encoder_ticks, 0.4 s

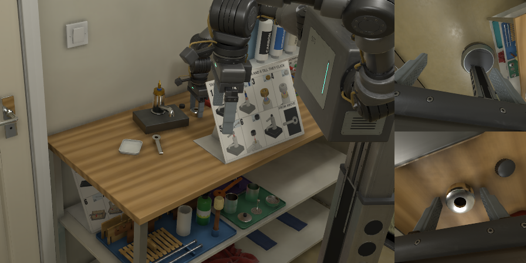R joints 76 72 -123 83 -44 1 86, 371 -607 839, 0 0 -100, 29 -96 0, 68. L joints -26 147 35 89 -84 49 123, 481 411 1371, 0 0 -100, 0 -100 0, 110. Torso joints 855. Base. Camera 693 1381 1890, -14 -86 -50, -99 12 8
2918,2865,653,2995,1544,2056,3030,68,1756,3716,2443,3066,1091,2604,3442,110,855,0,0,2048

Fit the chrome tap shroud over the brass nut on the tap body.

2918,2864,654,2994,1543,2057,3029,24,1755,3716,2443,3066,1091,2604,3442,110,855,0,0,2048
